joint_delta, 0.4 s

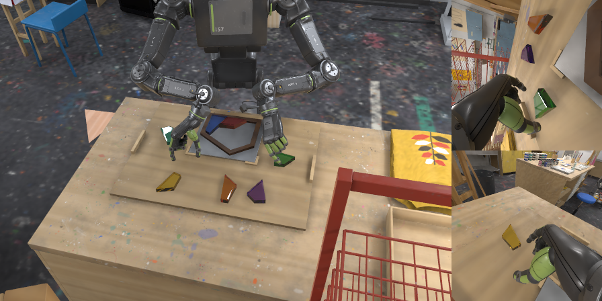R joints 59 21 -69 88 17 -109 139, 583 -158 80, 44 8 -90, 16 -99 -1, 47, tips 15 4 124, 15 89 126, 6 43 74, -10 40 66, -22 39 60. L joints 46 28 -58 101 6 -89 23, 553 177 64, 17 54 -83, -95 30 0, 53, tips 15 0 124, 15 -93 125, 6 -43 74, -10 -40 66, -21 -39 60. Torso joints 453. Base. Camera 1580 54 1111, -70 -5 -71, -3 100 -4

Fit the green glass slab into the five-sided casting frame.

R542409536241478526533501t500499500i500500499m500500500r500500500l500500500 L500500500500500500500501t500500500i500500500m500500500r500500500l500500500 B500500500
